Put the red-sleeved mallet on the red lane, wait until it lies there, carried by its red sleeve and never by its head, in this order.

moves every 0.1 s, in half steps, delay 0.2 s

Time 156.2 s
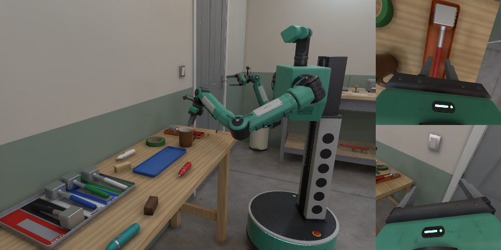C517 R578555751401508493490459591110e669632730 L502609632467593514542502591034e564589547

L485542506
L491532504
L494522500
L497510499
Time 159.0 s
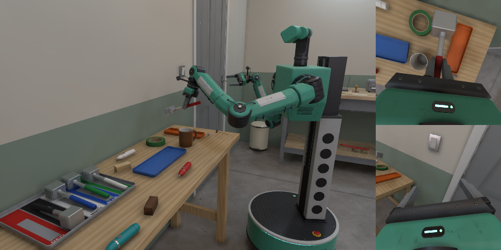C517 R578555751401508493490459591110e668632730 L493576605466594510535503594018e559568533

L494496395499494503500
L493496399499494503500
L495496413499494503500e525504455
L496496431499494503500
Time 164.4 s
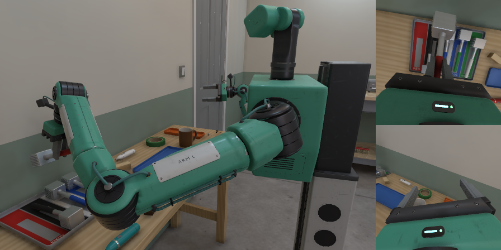C517 R519555597401508514509459591110e603632558 L394576435466593513546505589018e461568360

B504513498
B503507499
hold
hold
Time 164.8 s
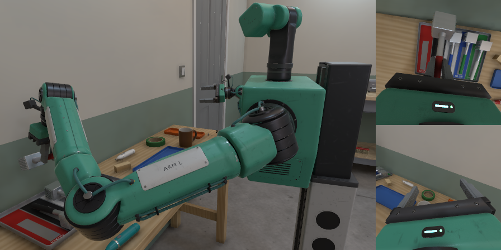C517 R515555590401508515510459591110e599632551 L389576429466593513547505588018e455568354

hold
hold
hold
hold
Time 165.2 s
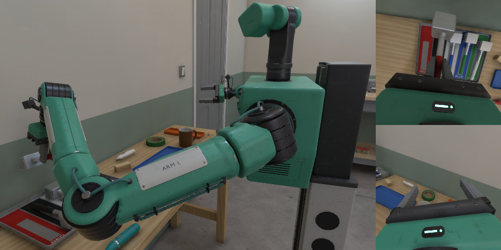C517 R515555590401508515510459591110e599632550 L389576429466593513547505588018e455568354

hold
L497506493
L490518485
L479536476
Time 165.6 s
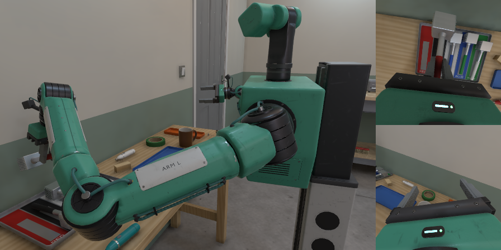C517 R515555590401508515510459591110e599632550 L389576429466593513547505588018e455568354

L472550468501498502500
L463564461
L459572458501498502500
L465580462
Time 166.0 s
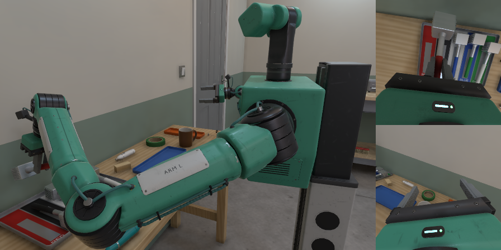C517 R515555590401508515510459591110e599632550 L384585425466593513547505588018e457571351

L475582471
L491572482
L503556492
L511540495
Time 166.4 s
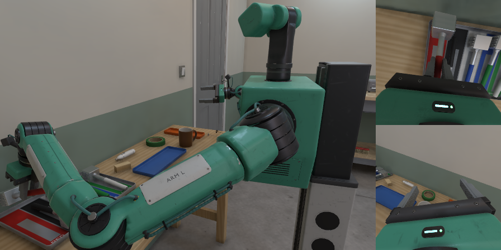C517 R515555590401508515510459591110e599632550 L376603417466593512546505589018e460577348

L515530494
L514526492
L514530492
L512530493
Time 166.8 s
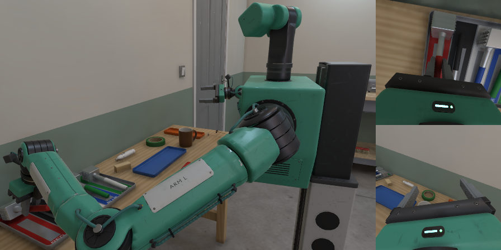C517 R515555590401508515510459591110e599632550 L377613415465593513546505589018e463582345

L510530494
L507526495497498499500
L505520496
L505512496
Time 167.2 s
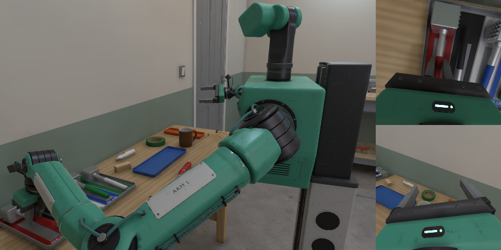C517 R515555590401508515510459591110e599632550 L379620414465593513546505589018e466584343

L503506497
hold
hold
hold
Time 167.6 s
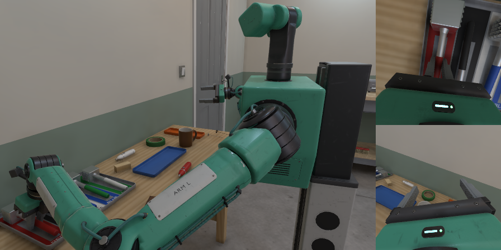C517 R515555590401508515510459591110e599632550 L380623413464593513545505589018e466585342

L501504497
L501508497
L502512499
L502496499501500502500
L501496497500500500500
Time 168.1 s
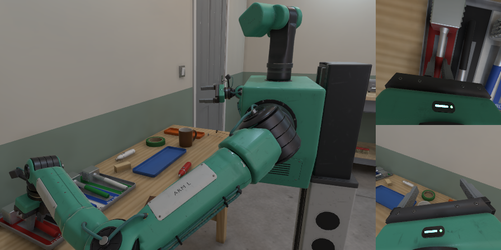C517 R515555590401508515510459591110e599632550 L380624413465593513545505589018e466585342

hold
hold
hold
hold
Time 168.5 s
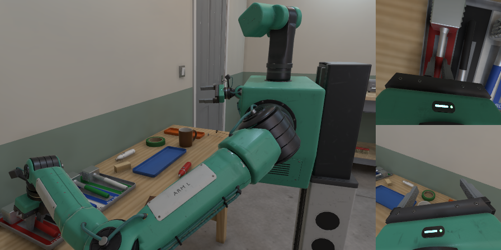C517 R515555590401508515510459591110e599632550 L380624413465593513545505589018e466585342

L500500500499500498517
hold
hold
hold
L504496498
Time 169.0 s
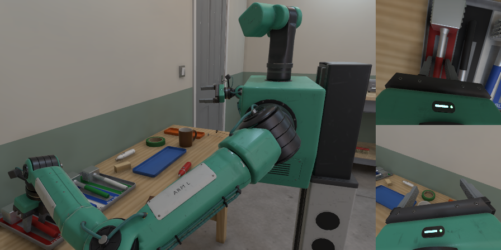C517 R515555590401508515510459591110e599632550 L379624413466593512545505589034e466585343

L508484499
L514466497
L522444491
L529426486500500500535
L538414482
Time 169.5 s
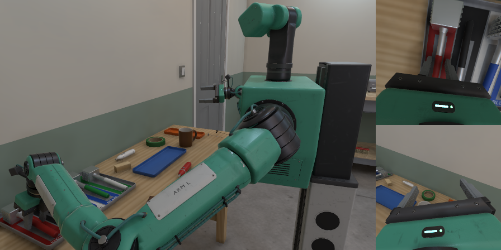C517 R515555590401508515510459591110e599632550 L381620413466593512545505589035e466584341

L543414478
L540422477
L535436479499500498500
L526456485
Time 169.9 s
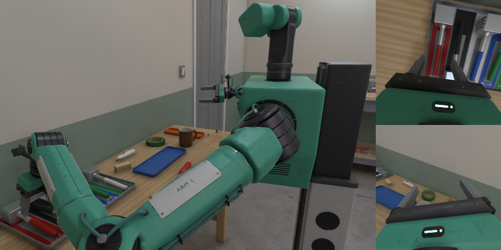C517 R515555590401508515510459591110e599632550 L389603409465593512545505589070e467578335

L518472491
L509486494
hold
hold
